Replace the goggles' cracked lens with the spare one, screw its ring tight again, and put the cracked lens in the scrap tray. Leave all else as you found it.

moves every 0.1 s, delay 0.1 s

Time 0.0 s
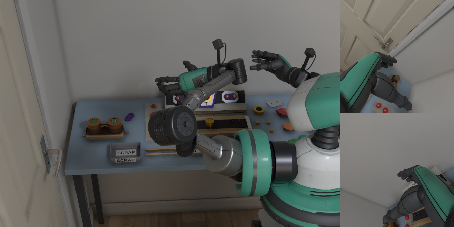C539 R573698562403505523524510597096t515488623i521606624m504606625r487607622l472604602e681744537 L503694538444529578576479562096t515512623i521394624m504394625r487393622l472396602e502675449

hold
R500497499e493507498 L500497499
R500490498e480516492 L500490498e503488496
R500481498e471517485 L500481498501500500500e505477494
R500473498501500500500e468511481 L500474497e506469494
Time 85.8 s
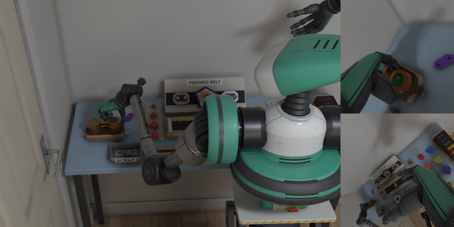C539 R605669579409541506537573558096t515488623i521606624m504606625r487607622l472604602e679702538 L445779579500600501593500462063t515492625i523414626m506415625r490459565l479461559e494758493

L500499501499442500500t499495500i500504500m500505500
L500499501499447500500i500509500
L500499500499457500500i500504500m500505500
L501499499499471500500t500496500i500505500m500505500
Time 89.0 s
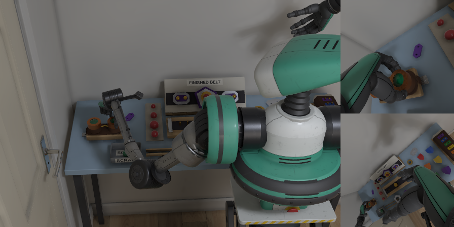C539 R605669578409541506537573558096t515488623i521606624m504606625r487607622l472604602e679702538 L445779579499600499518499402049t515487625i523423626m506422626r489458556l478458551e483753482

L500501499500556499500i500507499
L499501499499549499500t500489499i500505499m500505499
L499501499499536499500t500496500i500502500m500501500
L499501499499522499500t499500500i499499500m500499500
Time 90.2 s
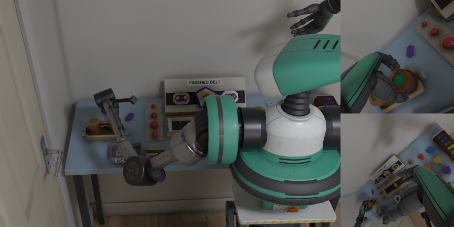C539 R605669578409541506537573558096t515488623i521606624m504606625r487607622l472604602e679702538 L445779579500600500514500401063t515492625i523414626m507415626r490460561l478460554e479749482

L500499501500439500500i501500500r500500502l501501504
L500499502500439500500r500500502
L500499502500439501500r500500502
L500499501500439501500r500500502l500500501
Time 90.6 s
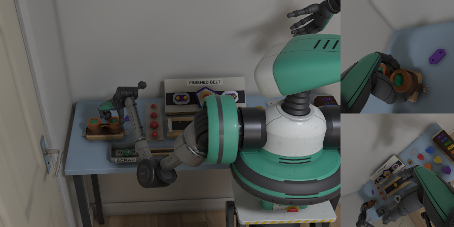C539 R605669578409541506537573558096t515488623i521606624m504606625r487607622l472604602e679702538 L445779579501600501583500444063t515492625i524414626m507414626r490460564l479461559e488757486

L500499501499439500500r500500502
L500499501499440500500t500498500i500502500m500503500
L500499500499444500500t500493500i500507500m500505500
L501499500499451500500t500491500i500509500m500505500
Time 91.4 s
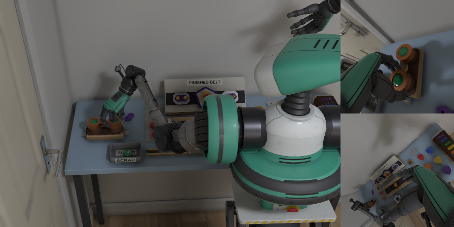C539 R604669579409541506537573558096t515488623i521606624m504606625r487607622l472604602e679702538 L444779579500600500578500563051t515487624i524421625m507420626r490460566l478461560e501746519

L500500500500527500500t502469493i498515498m499516496r500500497l501500497e493518475
L501500500500540500500t501472494i499513498m500514496r500500497
L501500499499551500500i499515498m500516497r500500497l501500497
L501500499499557500500t500476495i499513498m500514497r500500497
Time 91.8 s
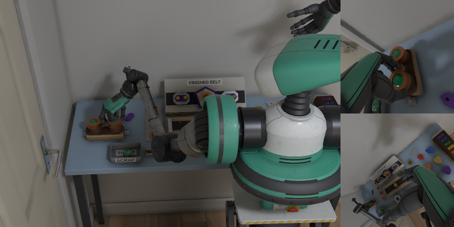C539 R605669579409541506537573558096t515488623i521606624m504606625r487607622l472604602e679702538 L445779579500600500596500527047t516484624i524423625m506421625r490460562l479461556e499752511

L501501499499560500500t500480496i499510498m500512497r500500497l500500498
L501501499500561500500t499484498i499508499m501509498r500499497l500500498e477505450
L500501499500561500500t498487498i500506499m501507498l500499498
L500501499500561500500t498489499i500505500m500506499r500499498l500499498
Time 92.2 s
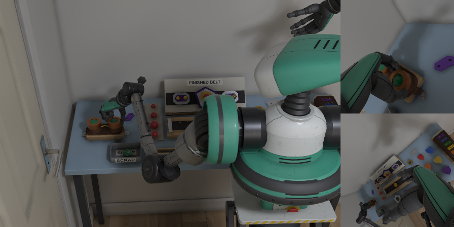C539 R605669578409541506537573558096t515488623i521606624m504606625r487607622l472604602e679702538 L445779579500600499579500439048t515485624i524424625m506422625r490459558l479461553e489757488

L500502498500561500500t498490499i500504500m500506499
L499502498500561499500t499489499r500499499l500499499
L498502499500561499500e475478500
L498502499500560499500
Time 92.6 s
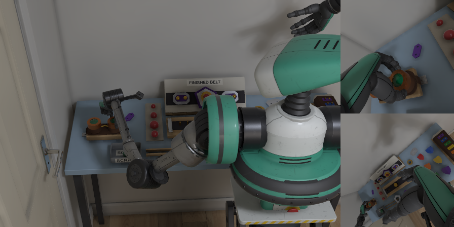C539 R605669578409541506537573558096t515488623i521606624m504606625r487607622l472604602e679702538 L446779579500600499518499402048t515486624i524424626m506422625r490459557l479459552e481752481

L498502499500555499500t499488499i499505499r499499499l500499499
L498502499500548499500t499490499i499504499m500505499
L498501500500536499500t500497500i500501500m500502500r500499500l501500500
L498501500500523499500t500501500i500499500m500499500r501501501l500501501
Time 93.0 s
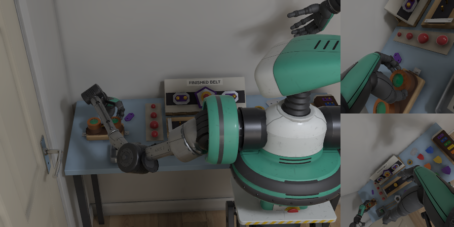C539 R605669578409541506537573558096t515488623i521606624m504606625r487607622l472604602e679702538 L445779578499600500445500417049t516486625i524423625m506422625r490458556l478458551e473740491

L498501500500505499500t499501500i500499500m500498500
L499501500500490500500t498502500i500498500m500498500
L500501500500474500500t499502500i500498500m500498500
L500500500500460500500t499505500i500493500m500495500r500500501l501500501e510521473
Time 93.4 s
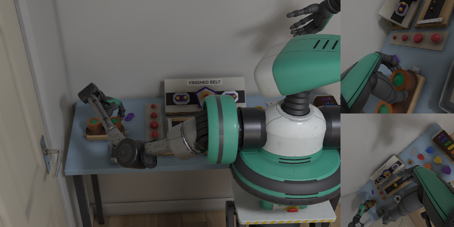C539 R604669579409541506537573558096t515488623i521606624m504606625r487607622l472604602e679702538 L445779579500600500447500415053t515489625i525421625m507420625r491459557l478459552e472740491

L501500500500449500500t500504500i499493500m500495500r499501504
L501499501501443500500t500502500l501501505
L501499501501440500500r500501506e521523488
L500499501501439500500l500501503
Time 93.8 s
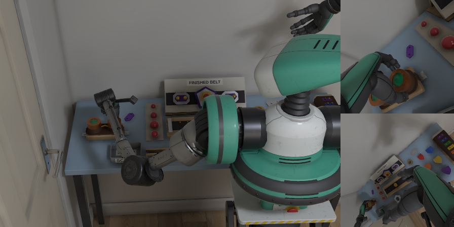C539 R605669578409541506537573558096t515488623i521606624m504606625r487607622l472604602e679702538 L445779579500600500514500401063t515492625i524414625m507415625r490460561l479460555e477748481

L500499501501439500500r500499503l500500502
L499499502500439501500r500500502l500500502
L499499502500439500500
L500499501500439500500l500500501
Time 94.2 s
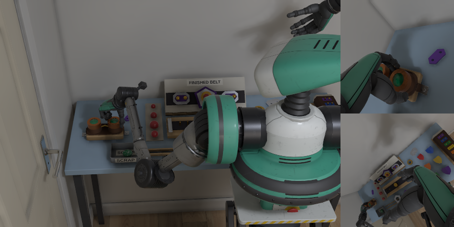C539 R605669578409541506537573558096t515488623i521606624m504606625r487607622l472604602e679702538 L445779579500600501583500444063t515492625i524414625m507415625r490460565l479460558e487756485

L500499501499439500500l500500501
L500499501499440500500t500498500i500503500m500503500
L500500500499444500500t500492500i500505500m499505500
L501500500499451500500t500491500i500505500
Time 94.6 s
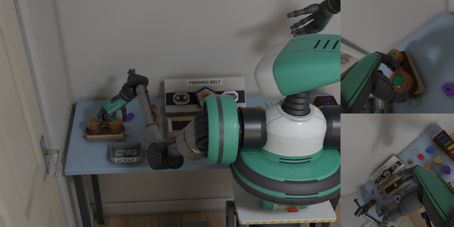C539 R605669579409541506537573558096t515488623i521606624m504606625r487607622l472604602e679702538 L444779579500600501597499523060t515491625i524416625m507416625r490460566l479460559e496754504

L501499500499464500500t500496500i500505500m500505500
L500498500499477500500t500503500i500505500m500504500
L500499499499489500500t501495499i500502500m500504499
Lt502481497i499507499m500509498r500499498l500500498
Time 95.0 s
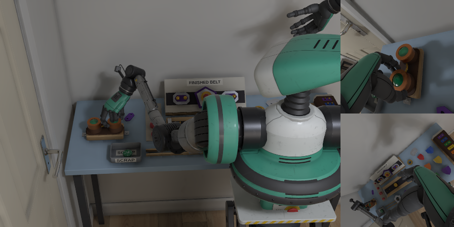C539 R604669579409541506537573558096t515488623i521606624m504606625r487607622l472604602e679702538 L444779579500600500577500564052t515488625i524421626m506420626r490460566l479460559e500746518

Lt502469493i499513498m500514496r500500497
Lt502469492i499514497m499516495l501500497
Lt501471493i499515497m499517495r500500497
Lt501474495i498514498m499516496r500500497l501499498
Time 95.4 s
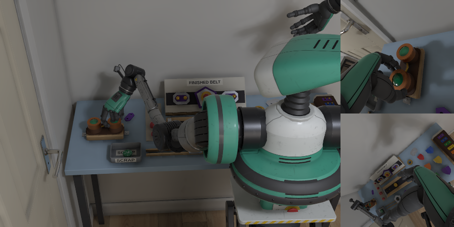C539 R605669579409541506537573557096t515488623i521606624m504606625r487607622l472604602e679702538 L444779579500600500577500564047t516484624i524423625m506421625r491460562l479460556e500745519

L500499500500501500500t500478496i499511499m500514497r500500497l500500498
L501499500500505500500t500479496i499510499m500513497r500500497l500500498
L501499500500511500500t500481497i499509499m500511498l500500498
L501500500500523500500t500483497i499508499m500510498r499499498l500499498
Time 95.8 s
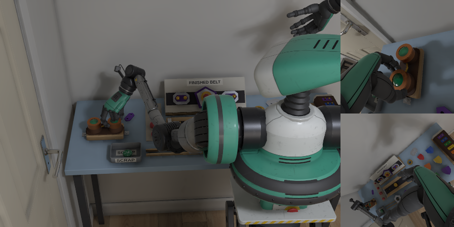C539 R604669579409541506537573558096t515488623i521606624m504606625r487607622l472604602e679702538 L444779579500600500579500561048t516484624i524423626m506421625r491460559l479460554e500746519

L501500500500534500500r499499498l500499498e491521468
L501500499500546500500
L501500499500555500500t499482497m500512497r500499499l500499499
L501500499500560500500t499481496i499509498l500499499
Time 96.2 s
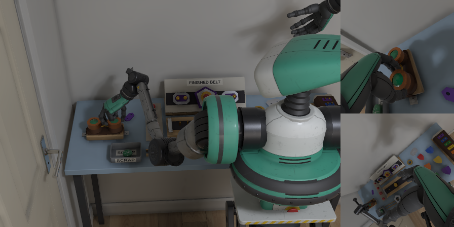C539 R605669579409541506537573558096t515488623i521606624m504606625r487607622l472604602e679702538 L445779579500600500599500515048t516485624i524423626m506421626r490459557l478459552e497753507

L501501499499561500500
L500501499499561500500t499480496r500499499e476498453
L500501499500560500500t499478496i499510499m500513497
L500501499500560499500t500475495i498511498m500514496r500498499
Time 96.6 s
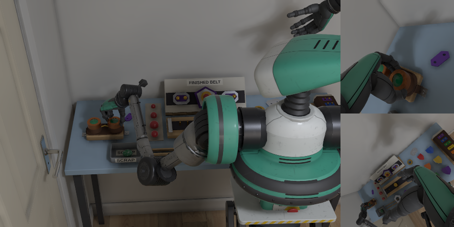C539 R605669578409541506537573558096t515488623i521606624m504606625r487607622l472604602e679702538 L445779579499600499570500428048t515485624i524423625m506421625r490458556l478458551e486755484

L499501499500560499500
L498501499500556499500
L498501499501550499500i499510499m500513497
L498501499500544499500t500475495
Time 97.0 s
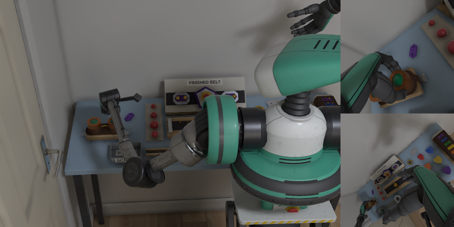C539 R605669578409541506537573558096t515488623i521606624m504606625r487607622l472604602e679702538 L446779579499600499500499400047t515485624i524424625m506422625r490457556l478458551e476747480

L498501500500539499500
L498501500500534499500t498476495m501512497
L498501500500530499500t496477496i499509499m501511498
L498501500500527500500t494478496m501510498
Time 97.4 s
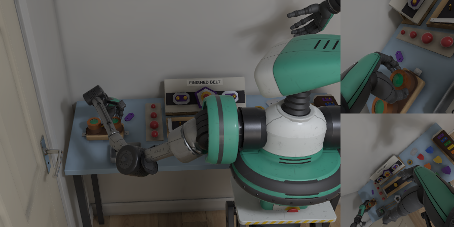C539 R605669578409541506537573558096t515488623i521606624m504606625r487607622l472604602e679702538 L446779578500600500458500409047t519485624i523424625m506423625r490457556l478458551e473742486

L499501500500523500500t492479496
L499501500500518500500t491480496i500508499m501509498
L498501501499513499500t489481496
L498501501499508499500t488482497
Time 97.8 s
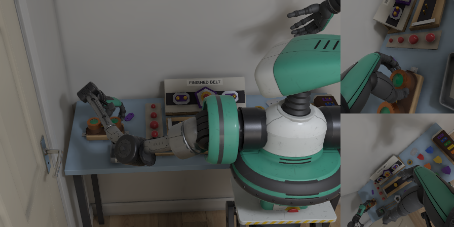C539 R605669578409541506537573558096t515488623i521606624m504606625r487607622l472604602e679702538 L446779578499600500434500425047t521484624i523424625m506422625r490457556l478458551e472738493

hold
Lt487482496m501508498
Lt487481496m501509498
hold
Lt494490498i500504499m501505499
L499500500t500501500i500501500m500501500
L499499500i500499500m500499500
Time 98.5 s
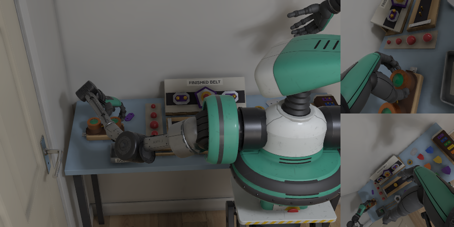C539 R605669578409541506537573558096t515488623i521606624m504606625r487607622l472604602e679702538 L445779578500600500431500428048t521485624i524423625m506422625r490457556l478458551e471736495

L499499500t499501500i500498500m500498500
L499495500t499501500i500498500m500498500
L500488500t499502500i500497500m500497500
L500481499502497499500t498506500i500494500m500495500r500501502l500501501
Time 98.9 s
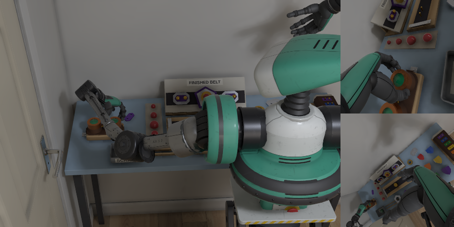C539 R604669579409541506537573558096t515488623i521606624m504606625r487607622l472604602e679702538 L445778578500600500430500428053t521488625i524420625m506420625r490457556l478458551e471736495

L500477498505492496500t497510500i500489500m500490500r500502504l501502503
L502476495508488493500t496511500i500488500m500488500r500504505l501502506
L504476493511486492500t496508500r500501506
L506478490512485492500
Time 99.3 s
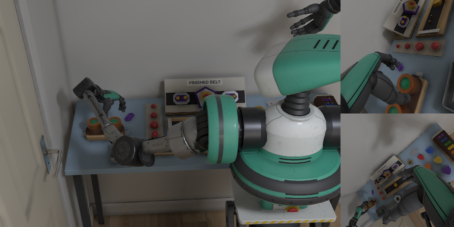C539 R605669579409541506537573558096t515488623i521606624m504606625r487607622l472604602e679702538 L446769578506600508440510421076t517498625i524408626m506408625r490460561l479460556e470737491

L508479488512485492500r500499503l500500502e514526472
L510480486512485492500r500500502l500500502e520528473
L511481484513484493500r500500502
L512482483513484495500
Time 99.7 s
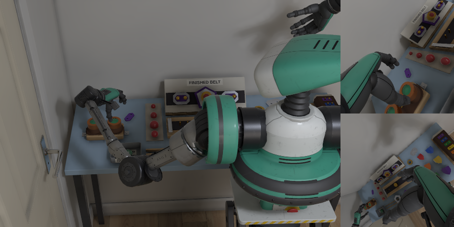C539 R605669579409541506537573558096t515488623i521606624m504606625r487607622l472604602e679702538 L449760573512596527459530413080t515501625i524406626m506406625r490459565l479460559e475747479

L513484482513485495500r500501501
L514485482514485496500l500501501
L514486482514485496500
L515487482514485497500
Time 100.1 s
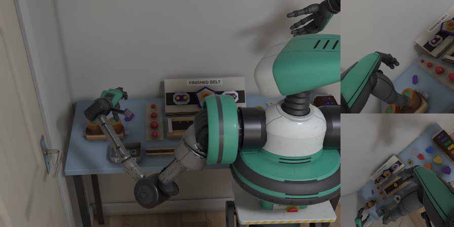C539 R604669579409541506537573558096t515488623i521606624m504606625r487607622l472604602e679702538 L454753567510588547481548414080t515501625i524406626m506406625r490460566l478461560e488758469

L515487482514485498500
L515488482513485499500
L515489483512486500500e541510476
L512492485510489500500e531504474
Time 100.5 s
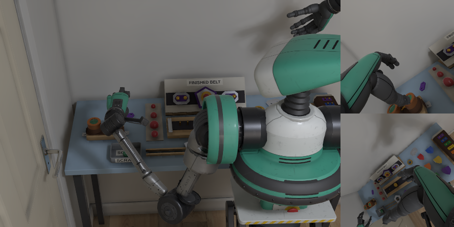C539 R605669579409541506537573558096t515488623i521606624m504606625r487607622l472604602e679702538 L459747560500577564500564423080t515501625i524406626m506406625r490460566l478461560e506766461

L509495489508492500500e521500477
L505497494505495500500e513499487
hold
hold
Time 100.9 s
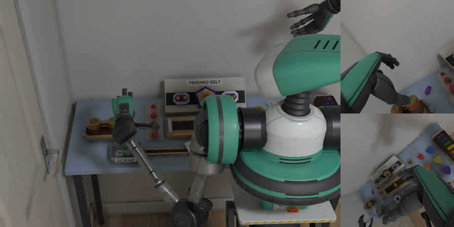C539 R605669578409541506537573558096t515488623i521606624m504606625r487607622l472604602e679702538 L462745556492571570508571430080t515501625i524406626m506406625r490460566l478461560e516767452

hold
L500499500
hold
hold
hold
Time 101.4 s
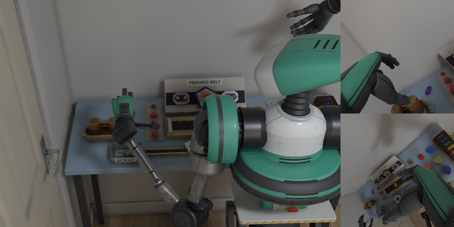C539 R605669579409541506537573558096t515488623i521606624m504606625r487607622l472604602e679702538 L462745556492571570508571430080t515501625i524406626m506406625r490460566l478461560e516767452

hold
hold
hold
hold
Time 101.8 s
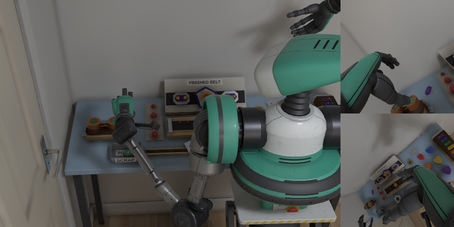C539 R605669579409541506537573558096t515488623i521606624m504606625r487607622l472604602e679702538 L462745556493571570508571430080t515501625i524406626m506406625r490460566l478461560e516767452

hold
hold
hold
hold
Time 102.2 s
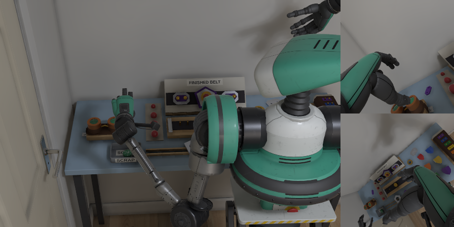C539 R605669579409541506537573558096t515488623i521606624m504606625r487607622l472604602e679702538 L462745556493571570508571430080t515501625i524406626m506406625r490460566l478461560e516767452

done
